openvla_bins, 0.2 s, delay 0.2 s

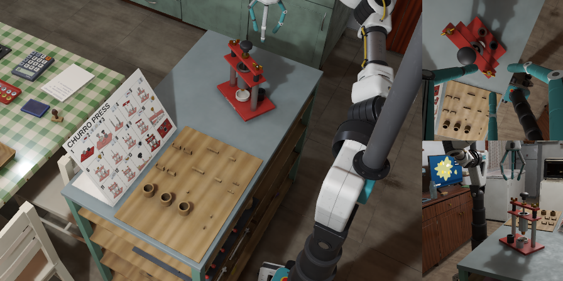R 191 -385 1675, 1 61 79, 75 52 -41, 60, tips 0 -36 200, 32 18 199, -31 18 199. Base. Camera 1461, 0 -62 -78

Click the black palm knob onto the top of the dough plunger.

done
